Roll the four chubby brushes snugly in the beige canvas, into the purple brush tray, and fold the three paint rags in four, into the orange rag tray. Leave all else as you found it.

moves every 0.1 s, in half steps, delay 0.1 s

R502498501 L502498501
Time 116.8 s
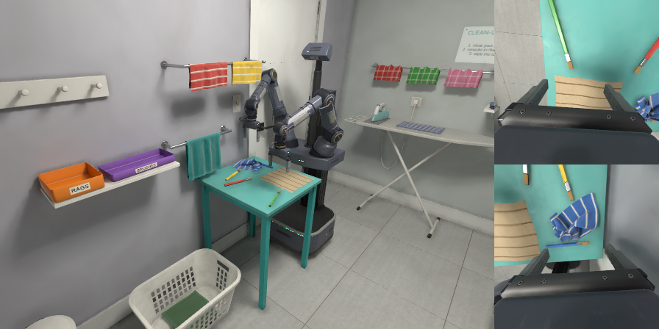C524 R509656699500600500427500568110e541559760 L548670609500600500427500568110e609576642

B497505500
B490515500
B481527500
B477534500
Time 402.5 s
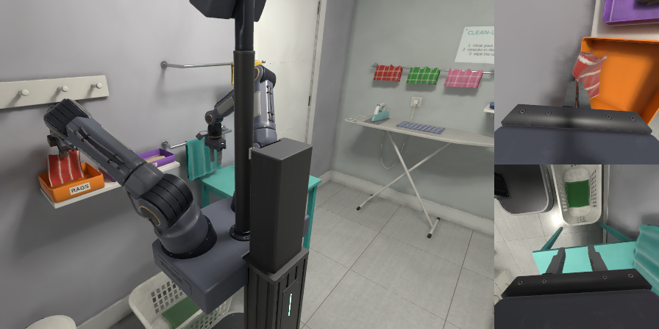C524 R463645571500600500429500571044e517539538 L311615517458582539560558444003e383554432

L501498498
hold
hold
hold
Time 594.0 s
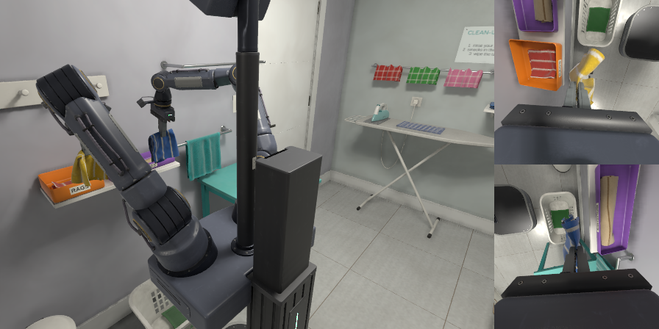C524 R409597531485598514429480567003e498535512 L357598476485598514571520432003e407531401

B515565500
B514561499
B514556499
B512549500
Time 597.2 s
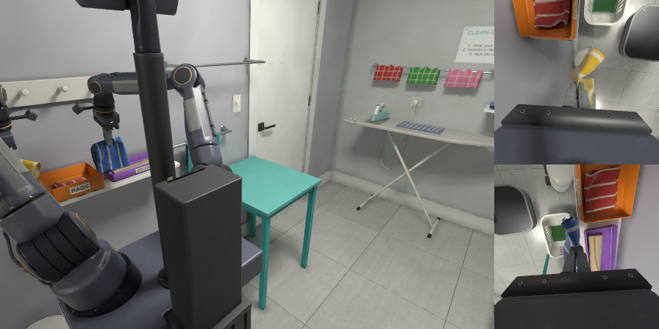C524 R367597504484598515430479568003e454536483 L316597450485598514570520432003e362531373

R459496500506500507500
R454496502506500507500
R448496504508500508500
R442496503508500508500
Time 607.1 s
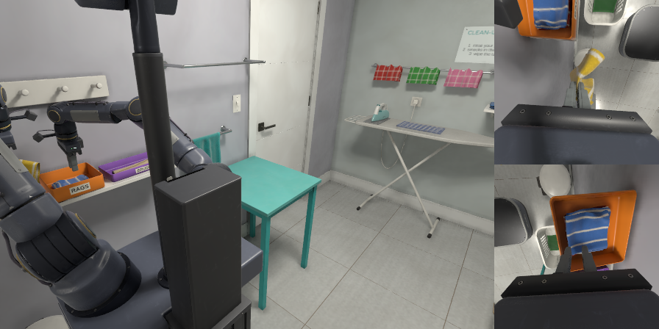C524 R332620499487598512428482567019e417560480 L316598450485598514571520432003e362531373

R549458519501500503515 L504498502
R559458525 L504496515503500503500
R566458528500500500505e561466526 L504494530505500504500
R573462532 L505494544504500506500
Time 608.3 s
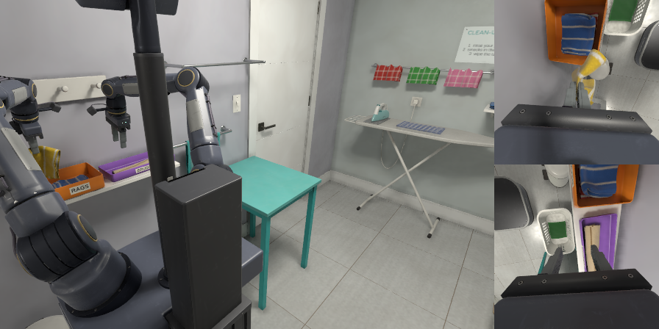C524 R376601518485598514429479567059e460537487 L317595481476594523568533435003e361538394

R543490516 L500496572506500507500
R527494509 L497498573507500505500
L498500571507500505500
L496502566506500507500
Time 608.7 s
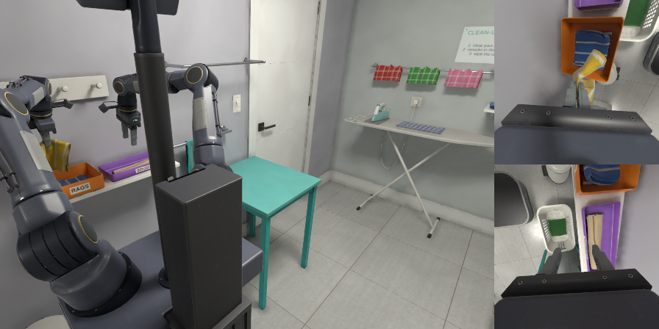C524 R382600521485598514429479567059e464535487 L317595495473593526567537436003e361544404

L494502560508500508500
L492504555508500508500
L492504549506500507500
L493506543506498507500
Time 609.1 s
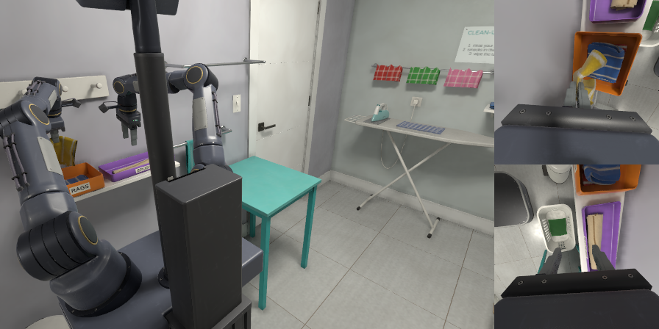C524 R382600521485598514429479567059e464535487 L315596509468590530565544438003e364556420

L492506534506498507500
L494512519507500505500
L495522507505500504500
L494528498505500504500
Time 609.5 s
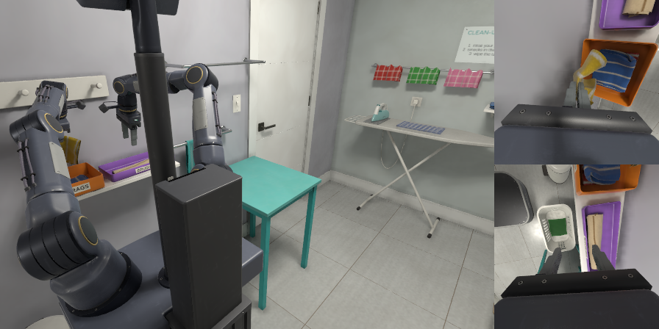C524 R382600521485598514429479567059e464535487 L314598514465588533564548440003e365560424

L496536500505500504500
R501498498 L497538501505500504500
L497536503505500504500
L496530500505500504500
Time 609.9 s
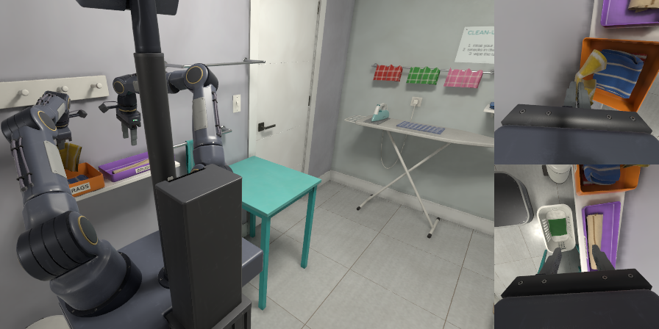C524 R382600521485598514429479567059e464535487 L313606515462586535563552442003e364558421

L496524498505500504500
L498514499503500503500
hold
hold
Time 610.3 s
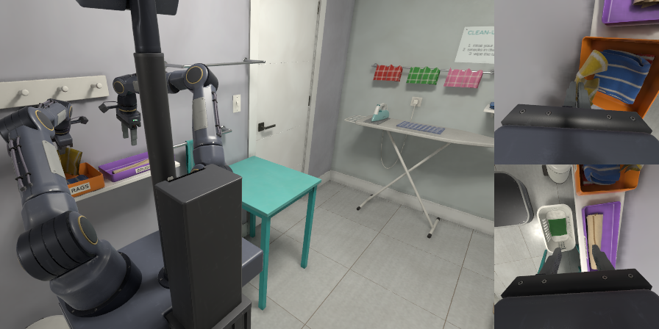C524 R382600521485598514429479567059e464535487 L312611516460584537561555443003e363558420

hold
hold
L502498496
hold
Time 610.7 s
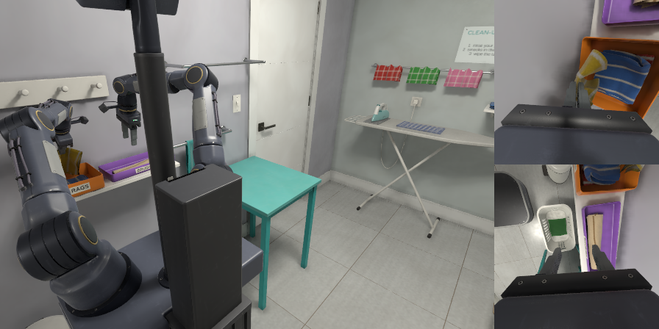C524 R382600521485598514429479567059e464535487 L312611516460584537561555443003e363557420

hold
hold
hold
hold
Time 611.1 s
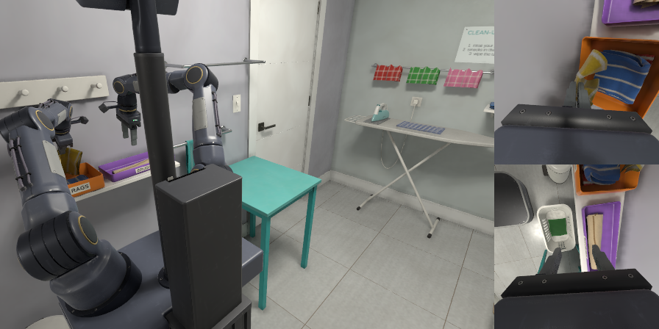C524 R382600521485598514429479567059e464535487 L312611516460584537561555443003e363557420

hold
L493500495501500503500
L485502494503500503500
L481504494503500503500
L481504494503500503500
L481504494505500504500
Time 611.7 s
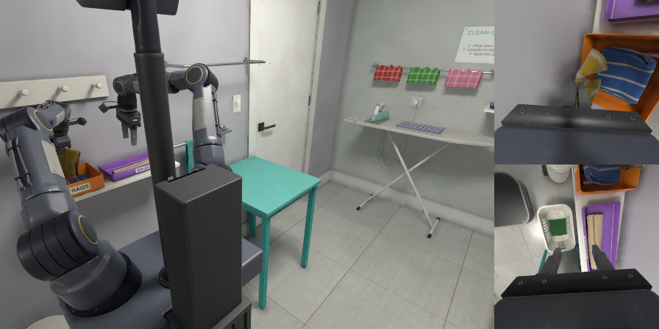C524 R382600521485598514429479567059e464535487 L309612515459582538560557444003e361558419

L481504494
L489508495
L499514497
L503516499
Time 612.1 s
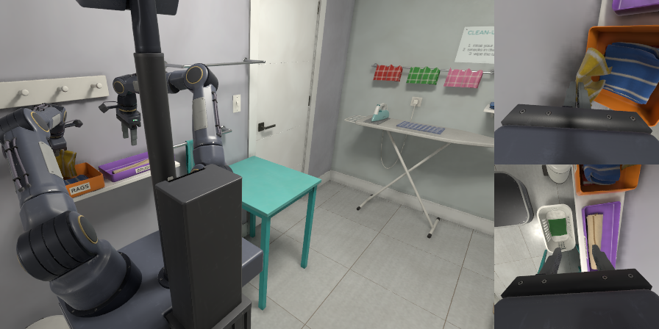C524 R381600521485598514429479567059e464535487 L306614515457581540559558445003e360558419

L503514497
L508512497
L514508497
L518506499498500499500
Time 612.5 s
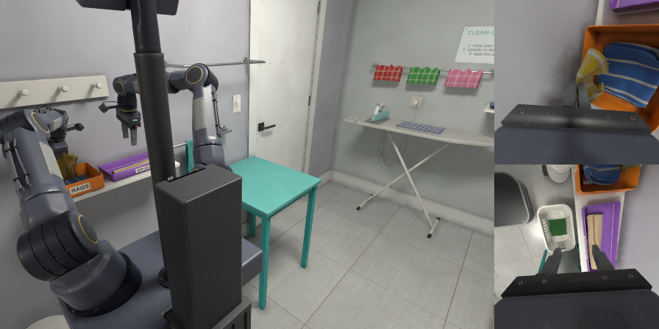C524 R382600521485598514429479567059e464535487 L307617515457581540559558445003e360558419

L519504497497500497500
L519506497
L519506497499500497500
L519508495497500497500
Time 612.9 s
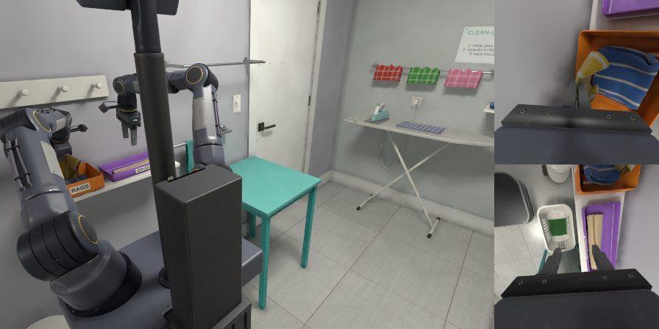C524 R382600521485598514429479567059e464535487 L310619515459583539560556444003e362557419

L519510491495500496500
L520512489494500493500
L518510488494500493500
L517510490494500493500
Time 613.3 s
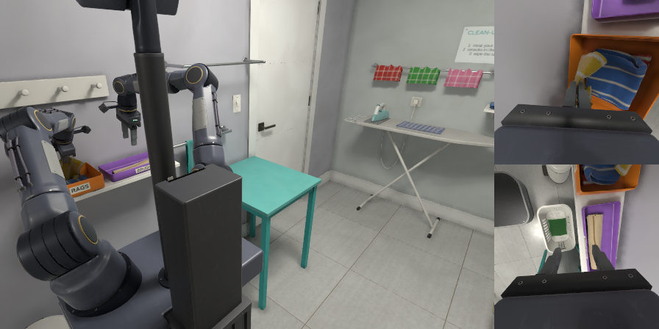C524 R382600521485598514429479567059e464535487 L314621514461585536562553442003e362557419

L517510490495502496500
L512506492
L506500496500500500500
hold
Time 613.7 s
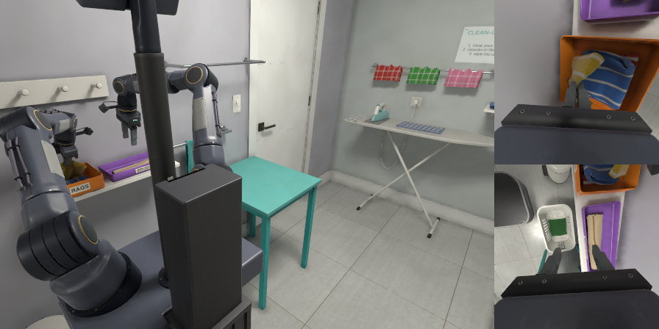C524 R382600521485598514429479567059e464535487 L317623512464587533563549440003e362557419

hold
L508508491497500497500
L514516482494500493500
L518520477492500492500
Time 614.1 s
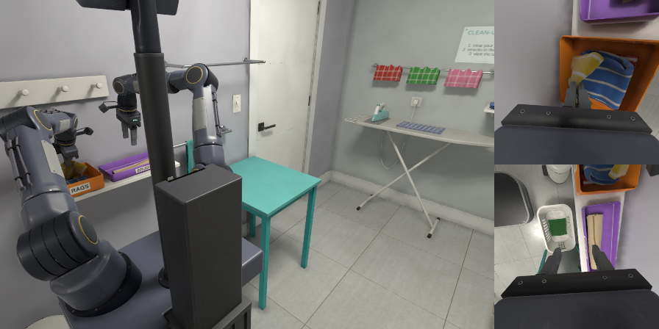C524 R382600521485598514429479567059e464535487 L318624511466588532564547439003e362557419

L518520477492500492500
L518522477493500491500
L518522477493500491500
L518520479492500492500
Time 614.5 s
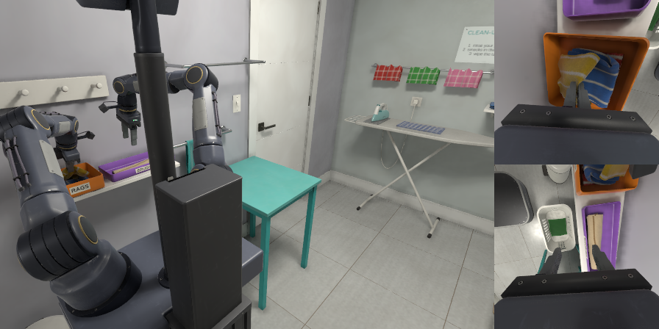C524 R382600521485598514429479567059e464535487 L322629507471592527567539437003e361556418

L519518480492500492500
L519518482492500492500
L516516483492500492500
L515516485493500491500
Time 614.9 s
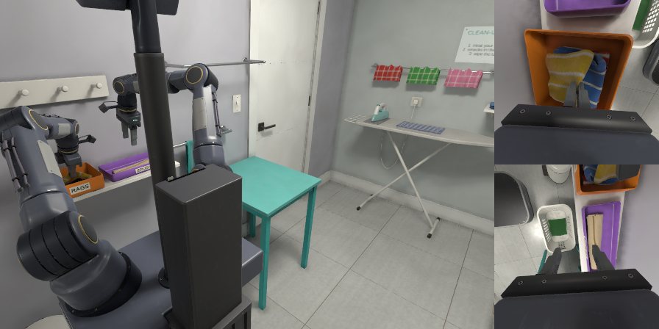C524 R382600521485598514429479567059e464535487 L325633504476595522569532435003e360557418

L515516485493500491500
L516516483492500492500
L515514485492500492500
L509508489
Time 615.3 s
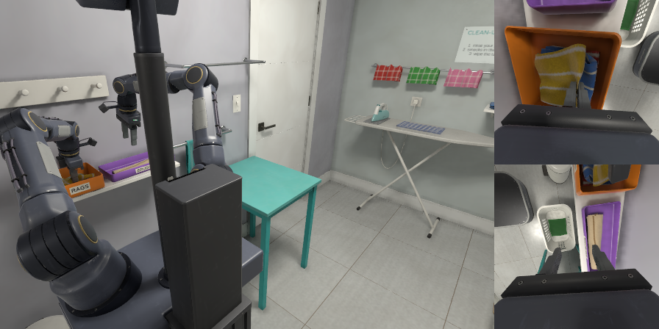C524 R382600521485598514429479567059e464535487 L328637501482597517571524434003e359558418

hold
hold
L501498498
L501498498500500500510
L500498496498500499506
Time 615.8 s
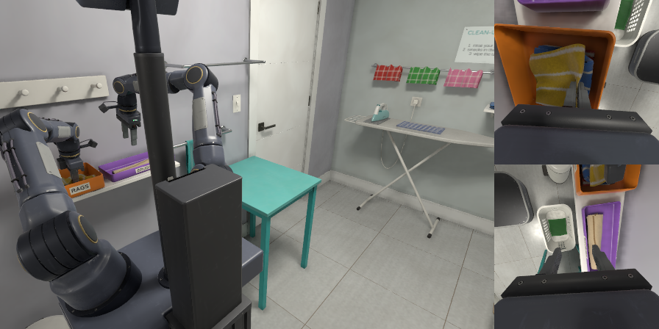C524 R382600521485598514429479567059e464535487 L329638500484597515571523433003e359558418

L501500494497500497515
L499500493497500497500
L499500493497500497506
L501498494497500497500
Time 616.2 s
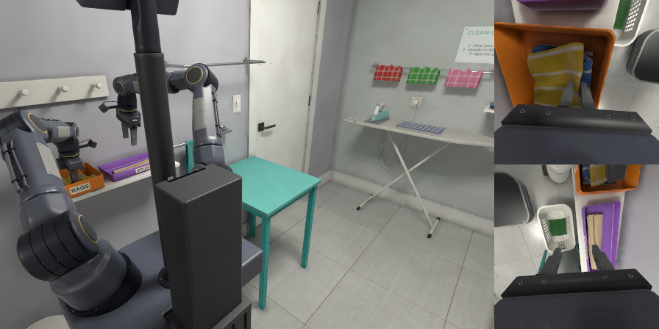C524 R382600521485598514429479567059e464535487 L329638499485598514571520433016e359559418

L504496495495500496500
L504494495496500494500
L504494495496500494500
L502488494
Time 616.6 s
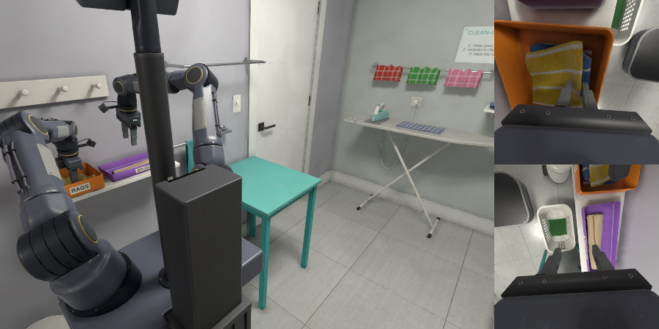C524 R382600521485598514429479567059e464535487 L329638499489599511572515433019e358561419

L503482497498500499500
L503478497498500499500
L503478497
L502478494
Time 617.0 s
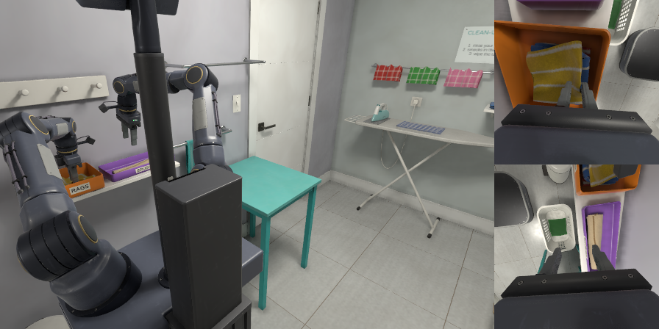C524 R382600521485598514429479567059e464535487 L329635498490599509572513432019e359561419

L502478494
L504474495
L503468497
L502464496502500501500
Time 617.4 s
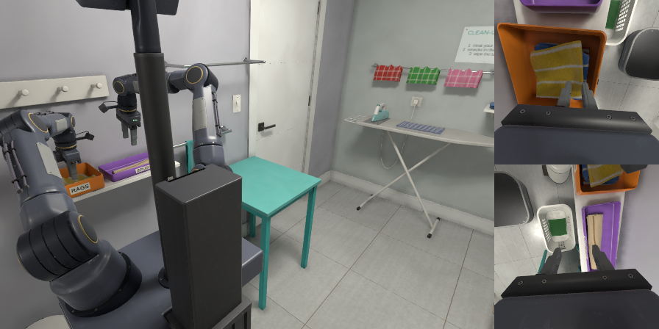C524 R382600521485598514429479567059e464535487 L330629498490599509572513432019e360558418

L502462494503500503500
L502462494503500503500
L504464495503500503500
L504464495
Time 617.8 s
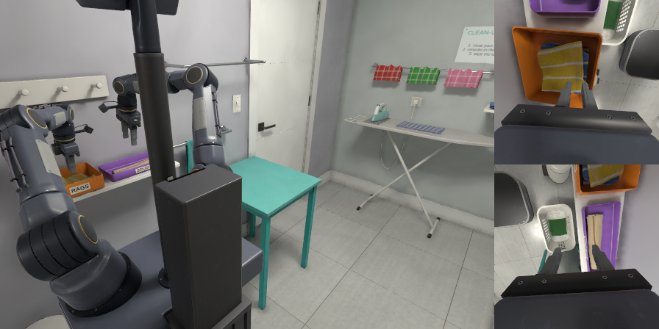C524 R382600521485598514429479567059e464535487 L330622497489599510572515432019e361555417

L504466495501500503500
L502478496
L501492498502500501500
hold
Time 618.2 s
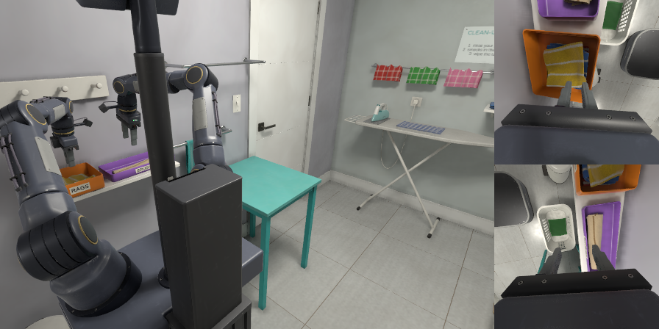C524 R382600521485598514429479567059e464535487 L331616497487598511572517433019e362553415

hold
hold
L502498496
L501498494
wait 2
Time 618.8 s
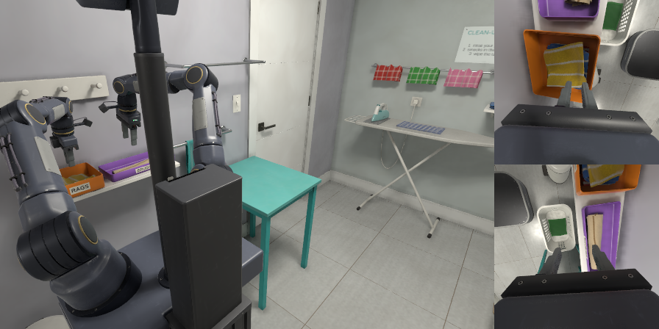C524 R382600521485598514429479567059e464535487 L331616497487598512572518433019e362552415

hold
R504498495500500500505 L501486487500500500510
R508498491498500499509 L500474474500500500519
R512496488 L500464461
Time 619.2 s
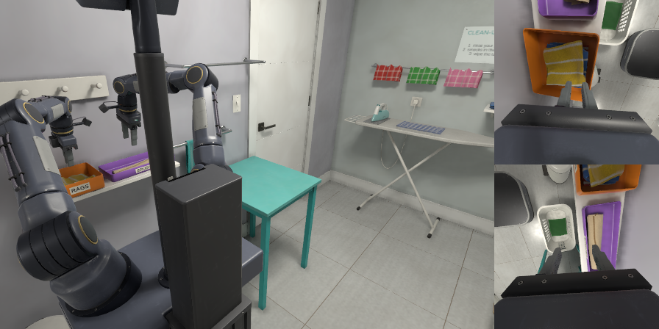C524 R382600521485598514429480568059e465535486 L331614495487598512572518433019e362550413

R513494486498500499514 L500464454498500499527
R513496484 L500464445
R515496485499500497504 L501466437499500497514
R516496483 L500466430e493466436
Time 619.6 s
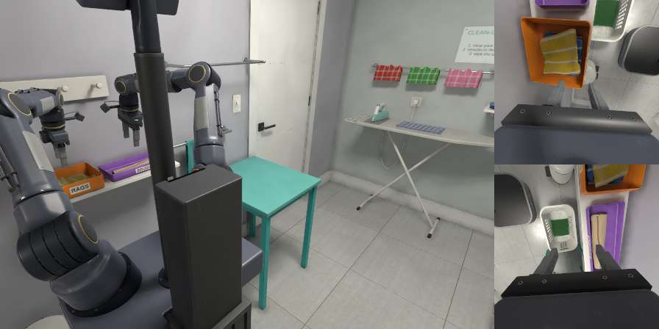C524 R385599518486598513429481568077e467534485 L330606484488599511572517433056e362542402

R517494481499498497504 L497470425498500499509
R517494481 L499474421
R518496484498500499505 L500478419498500499509
R518496484 L500482419
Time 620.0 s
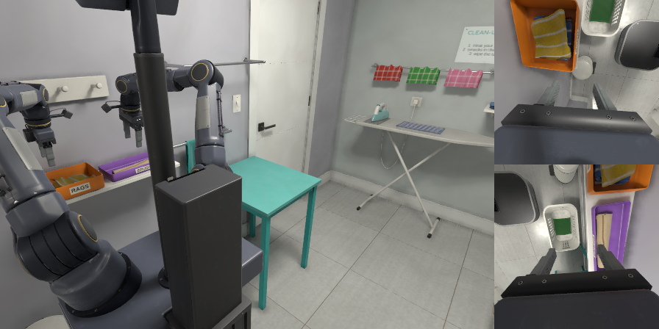C524 R388599515487598512428483567086e469532484 L330601470488599511572516432072e361536391

R518496484499500497504 L499484421499500497508
R516494483 L500488424
R516496483498500499505 L499490426498500499509
R515496485498500499500 L501492433
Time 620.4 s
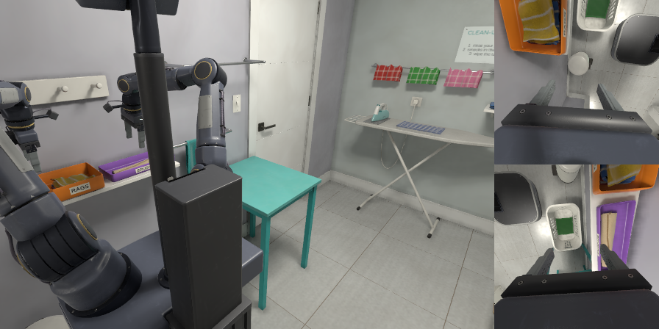C524 R392598511488599511428484568095e473530481 L329598452489599510572515432091e365529374

R514496488498500499504 L500492439500500500509
R511496490499500497500 L502494451
R510498491 L500496459498500499500
R507498494 L500498474
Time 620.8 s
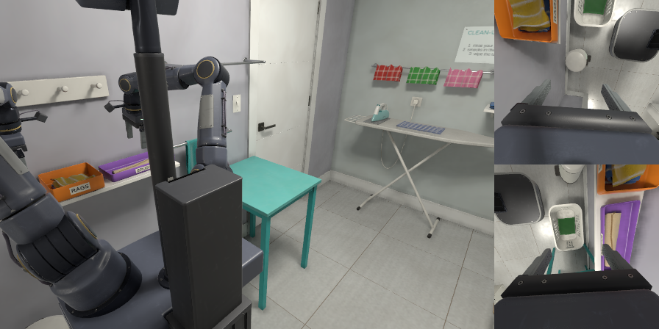C524 R394597509490599510428486568099e474530480 L329597441489599510572515432100e368527365

hold
hold
hold
hold
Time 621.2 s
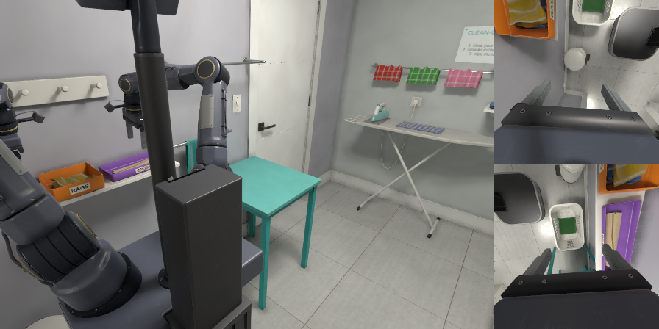C524 R394597509490599510428486568099e475530480 L329597440490599509572514432100e369527364

hold
L502498501
hold
hold
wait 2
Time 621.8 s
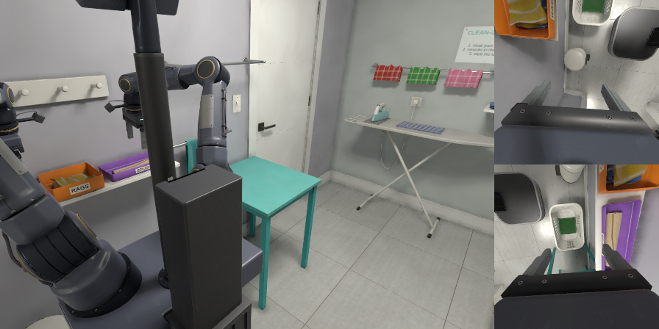C524 R394597509490599510428486568099e475530480 L329597440490599509572514432100e368527364

hold
hold
hold
hold
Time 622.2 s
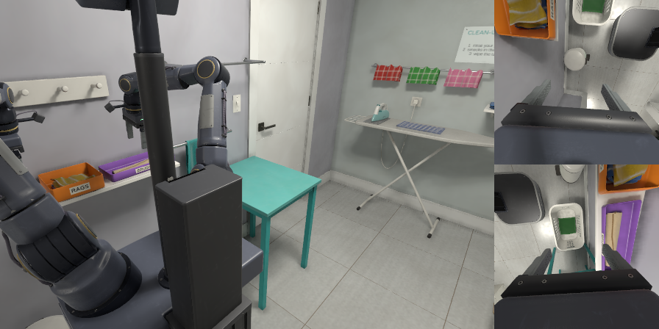C524 R394597509490599510428486568099e475530480 L329597440490599509572514432100e368527364

hold
hold
hold
hold
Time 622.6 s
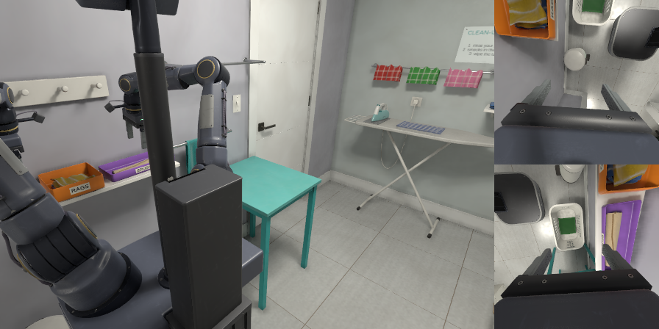C524 R394597509490599510428486568099e475530480 L329597440490599509572514432100e368527364

done
